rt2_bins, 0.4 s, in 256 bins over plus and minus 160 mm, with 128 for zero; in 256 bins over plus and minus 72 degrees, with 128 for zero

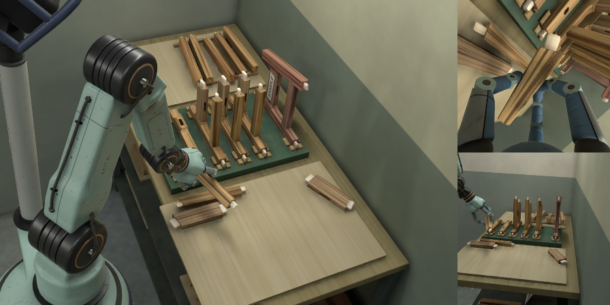R 376 222 149, 58 26 -77, 75 21 63, 21, tips 0 -28 146, 6 12 140, -6 12 140. Base. Camera -34 -730 1315, 31 62 -72, 92 -39 7

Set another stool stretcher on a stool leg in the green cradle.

0 138 176 156 180 128 85 244 128 128 128 128 128 128 128 128 128 128 128 128
